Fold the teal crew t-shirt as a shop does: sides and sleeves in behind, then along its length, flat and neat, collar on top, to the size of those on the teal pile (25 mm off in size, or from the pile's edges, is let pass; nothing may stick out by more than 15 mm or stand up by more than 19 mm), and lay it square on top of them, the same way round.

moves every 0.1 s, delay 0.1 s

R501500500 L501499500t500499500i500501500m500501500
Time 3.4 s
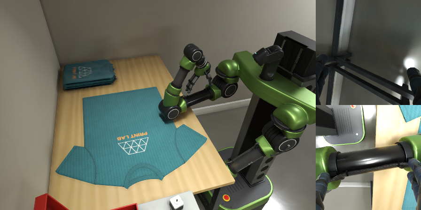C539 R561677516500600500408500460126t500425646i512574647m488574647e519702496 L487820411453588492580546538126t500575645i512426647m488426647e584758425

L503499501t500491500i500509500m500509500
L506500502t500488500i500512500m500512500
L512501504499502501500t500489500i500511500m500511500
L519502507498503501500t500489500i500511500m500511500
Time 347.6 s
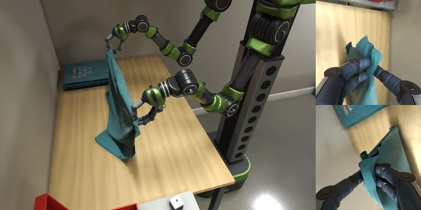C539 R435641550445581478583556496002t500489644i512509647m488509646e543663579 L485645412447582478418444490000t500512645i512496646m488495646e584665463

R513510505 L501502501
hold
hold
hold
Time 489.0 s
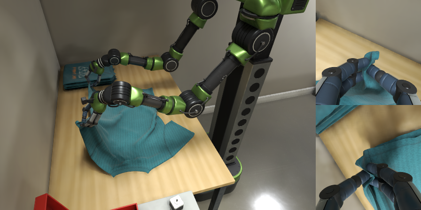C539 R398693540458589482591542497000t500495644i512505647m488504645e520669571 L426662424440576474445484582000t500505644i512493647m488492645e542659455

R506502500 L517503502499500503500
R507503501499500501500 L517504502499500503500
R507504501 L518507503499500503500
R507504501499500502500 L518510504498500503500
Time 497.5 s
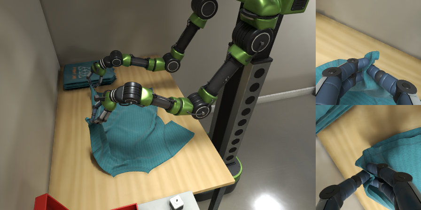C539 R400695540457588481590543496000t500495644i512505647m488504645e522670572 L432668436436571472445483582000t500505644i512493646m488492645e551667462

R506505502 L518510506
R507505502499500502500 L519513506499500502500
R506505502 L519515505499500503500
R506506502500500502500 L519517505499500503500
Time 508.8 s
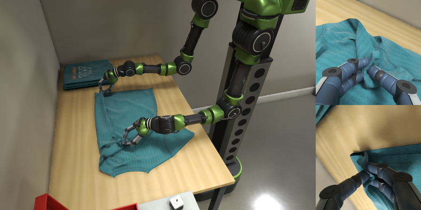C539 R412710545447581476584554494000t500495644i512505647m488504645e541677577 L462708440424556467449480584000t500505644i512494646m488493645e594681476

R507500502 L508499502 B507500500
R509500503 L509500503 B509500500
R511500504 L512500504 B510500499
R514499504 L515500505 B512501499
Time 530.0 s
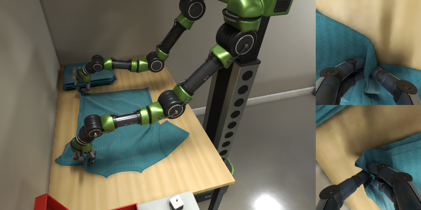C539 R381707537474596489597526499000t500495644i512505647m488504645e496665564 L420715413500600500401500483000t500507645i512490647m488491646e518653447

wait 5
R501498500 L503503500
R501497501 L503502500500500501500
R502495501 L504500499499500502500
R504492502499500501500 L505498499499500503500
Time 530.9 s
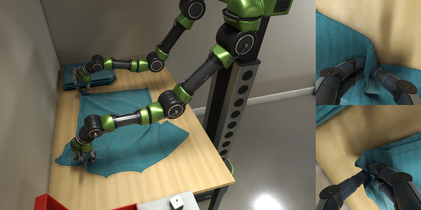C539 R381706537474596489597526499000t500495644i512505647m488504645e496665564 L420715413499600500401499483000t500507645i512490647m488491646e519654448

R506489502499500503500 L506496497498500504500
R508487503499500503500 L507494496498500505500
R509486504498500503500 L507492495497500506500
R509486504498500504500 L507492495497501507500
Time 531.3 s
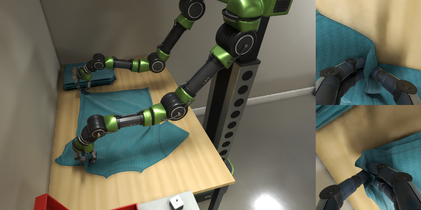C539 R383703538471595488596529499000t500495644i512505647m488504645e500667565 L422713412494600497402494483000t500507645i512490647m488491646e524658449

R510487504498500504500 L507492494497501507500
R510487504499500504500 L507493494497500507500
R511487504499500503500 L507494493497500507500
R511489504499500503500 L507494494497500506500
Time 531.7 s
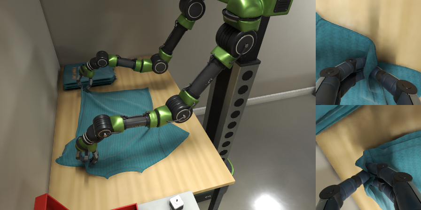C539 R386699539467594486595533498000t500495644i512505647m488504645e503669566 L423711410487599494402486484000t500507645i512491647m488491646e528662450

R510490504498500503500 L507495494498500505500
R509492503 L505496495498500505500
R506494503499499502500 L504498496
R505497502 L503498497499500502500
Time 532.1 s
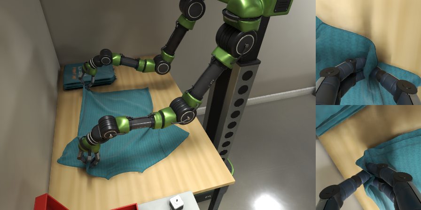C539 R389695540464592484593536497000t500495644i512505647m488504645e508672568 L425710407479597491404478485000t500507645i512491647m488491646e533665450

hold
hold
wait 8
L501498501500500501500
R501499501500501501500 L502497500
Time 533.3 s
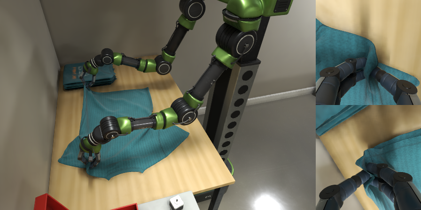C539 R390694540464592484593537498000t500495644i512505647m488504645e508672568 L426709407479597490404477485000t500507645i512491647m488491646e534666450

R502499501 L503495500499500502500
R503499502499500502500 L504493500498500503500
R504499502499500502500 L505492500498500505500
R505499503499500502500 L506491500498500506500
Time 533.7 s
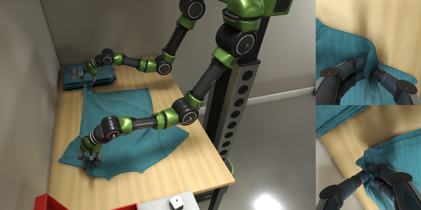C539 R390694541462591484593538497000t500495644i512505647m488504645e509672568 L426708407477597490404475485000t500507645i512491647m488491646e535667451

R506499503499500503500 L507491500498500506500
R507500504499500503500 L507492500497500507500
R507500504499500503500 L507495501497500507500
R508501504498500503500 L508497501497500507500
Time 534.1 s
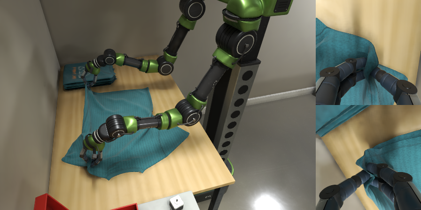C539 R392694542460590483591540497000t500495644i512505647m488504645e512674569 L428705406469594487406468486000t500507645i512491647m488492646e540669453

R509504503498500504500 L508499502497500507500
R510507503498500504500 L509501502497500506500
R511511503499500504500 L510503502497500506500
R511512503499500504500 L509503502498500506500
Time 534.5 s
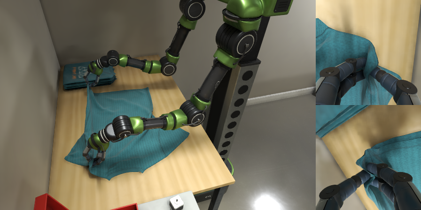C539 R394696543456588481590544496000t500495644i512505647m488504645e517676570 L430705407462591484409460487000t500507645i512491646m488492646e545672455

R511514504498500504500 L509505503498500506500
R511514503498500504500 L509505503498500506500
R511514503498500503500 L510505503497499505500
R512513503499500503500 L509504503498499504500
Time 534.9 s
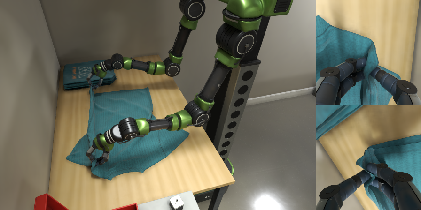C539 R398701544451585479587549495000t500495644i512505647m488504645e525678572 L433707408455587481413452489000t500507645i512491646m488492646e553676458

R511512504499500503500 L508504503498500504500
R511512504499500503500 L508505503499500503500
R510511503499500503500 L508505502499500503500
R510511502499500503500 L508505502499500503500
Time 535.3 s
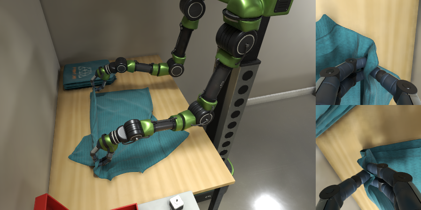C539 R401705545449583478586551494000t500495644i512505647m488504645e529679573 L436708409451585479415449489000t500507645i512491646m488492646e556677460

R509509502 L507505502
R507507502499500502500 L505503502499500502500
R505505502 L504502502
R503503501
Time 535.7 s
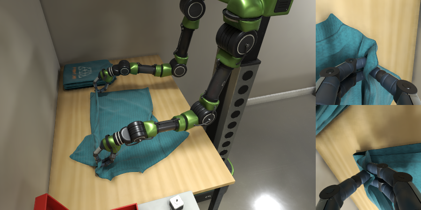C539 R404709546446581477584554494000t500495644i512505647m488504645e534680574 L438710409449583478416446490000t500507645i512491646m488492646e559678461

hold
L501500500
hold
hold
hold
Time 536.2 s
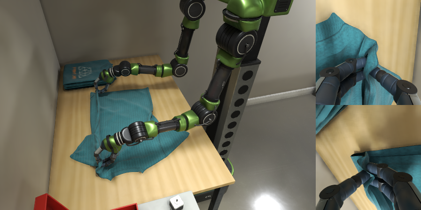C539 R405710546446581477584554494000t500495644i512505647m488504645e534680574 L438711409449583478417446490000t500507645i512491646m488492646e559678462

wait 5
L501499501t500474483i500521489m500520489
L500500502t500495494i500502496m500501496
L500501503t500520500i500482500m500481500
L501501503t500527501i500476501m500476501
L502500503t500529502i500476502m500475502
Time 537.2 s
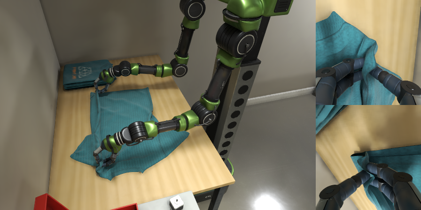C539 R405710546446581477584554494000t500495644i512505647m488504645e534680574 L438711410449583478417446490025t500521645i512479646m488479646e560678462

L502500503t500515501i500487501m500487501
L502501503t500504500m500491500
L503502503i500497500m500493500
L503502503m500492501
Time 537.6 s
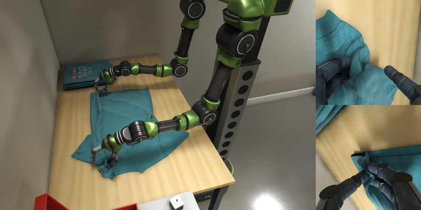C539 R405710546446581477584554494000t500495644i512505647m488504645e534680574 L438711411449583478417446490049t500535646i512468647m488470646e560678462

L504501503m500492501
L505501503i500497500m500492501
L506501503500501499500m500492501
L506501503m500492501
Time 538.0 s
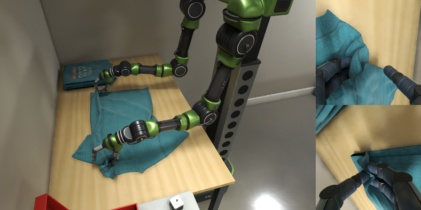C539 R405710546446581477584554494000t500495644i512505647m488504645e534680574 L439710411449583478417446490050t500534645i512467647m488468646e561678462

L507501502501500498500
L507500502
L506499502i500499500
L505499502500500499500m500493501
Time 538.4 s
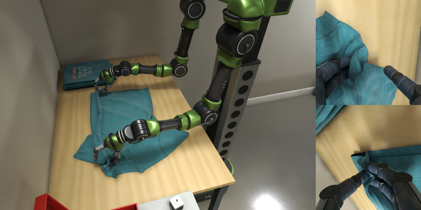C539 R405710546446581477584554494000t500495644i512505647m488504645e534680574 L441710412450584478416447490051t500534645i512466646m488466646e562679463

L504498502500500499500i500501500
L503496502501500498500m500495501
L503494501502500497500m500496501
L502489501502500496500i500501500
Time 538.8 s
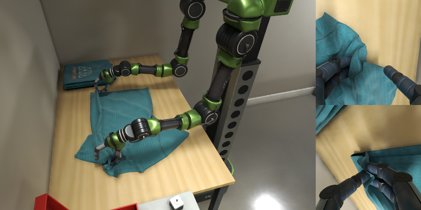C539 R405710546446581477584554494000t500495644i512505647m488504645e534680574 L442709413452585479415449489053t500534645i512466647m488463647e563679463

L501484501502500495500m500500501
L500480502502500495500m500504500
L500480502502500495500m500505499
L500480502502500495500
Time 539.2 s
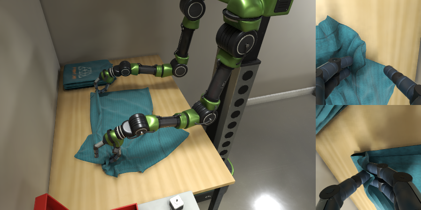C539 R405710546446581477584554494000t500495644i512505647m488504645e534680574 L443704413457589481412455488052t500534645i512467647m488464647e559678462

L499482503502500494500
L497486503503501493500m500501500
L493489504503501493500m500501500
L486491504503501492500
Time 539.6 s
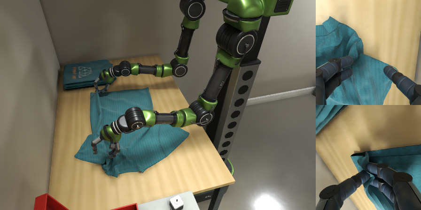C539 R405710546446581477584554494000t500495644i512505647m488504645e534680574 L441699414464592485408462487051t500534645i512467647m488466647e554676460

L480491505503500492500
L473492506504500492500
L469493507504500492500
L466494507503501492500
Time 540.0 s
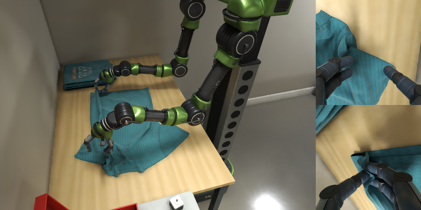C539 R405710546446581477584554494000t500495644i512505647m488504645e534680574 L433696416474596489405472486050t500534645i512467647m488467647e542671456

L467495507503501492500
L469496507503501492500
L473497506503501493500
L475499505502501494500
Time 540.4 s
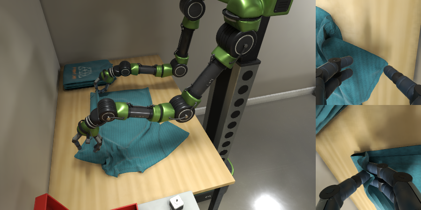C539 R405710546446581477584554494000t500495644i512505647m488504645e534680574 L421695418483598493402483486050t500534645i512467647m488467647e528663453

L477502505502501495500
L478504505502501496500
L478507505502501496500
L478509504502501496500
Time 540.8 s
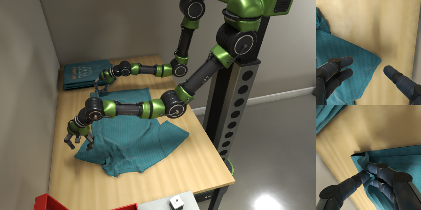C539 R405710546446581477584554494000t500495644i512505647m488504645e535680574 L413697420490599495401489487050t500534645i512467647m488467647e518655452

L479511504502502496500
L480512504502502496500
L482512504502501496500
L489508503
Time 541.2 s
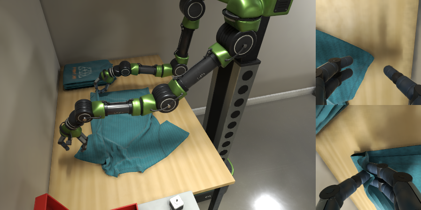C539 R405710546446581477584554494000t500495644i512505647m488504645e535680574 L405702422495600498401495489050t500534645i512467647m488467647e509644450

L496503501500500499500
hold
hold
hold
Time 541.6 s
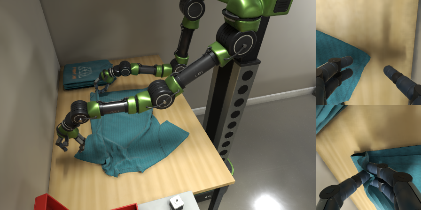C539 R405710546446581477584554494000t500495644i512505647m488504645e535680574 L404703422497600498401496489050t500534645i512467647m488467647e507641450

hold
hold
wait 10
L502501501
L503503501501500499500
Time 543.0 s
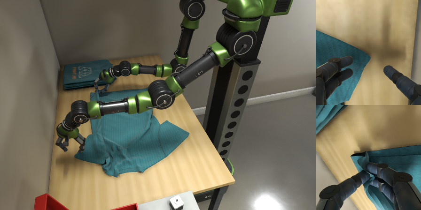C539 R405710546446581477584554494000t500495644i512505647m488504645e535680574 L404703422496600498401496489050t500534645i512467647m488467647e507641450

L504508501501499498500
L506511501501499497500
L507515502501499497500
L507515502502499496500
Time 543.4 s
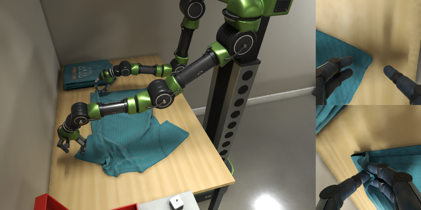C539 R405710546446581477584554494000t500495644i512505647m488504645e535680574 L405707422500600500401500488050t500534645i512467647m488467647e506640449

L507515502502498496500
L507514501502498497500
L506511501501499498500
L505506501
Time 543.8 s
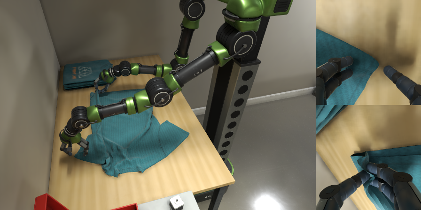C539 R405710546446581477584554494000t500495644i512505647m488504645e535680574 L407712423504600502401504486050t500534645i512467647m488467647e504637449

L503502501500500499500
hold
L502499500
hold
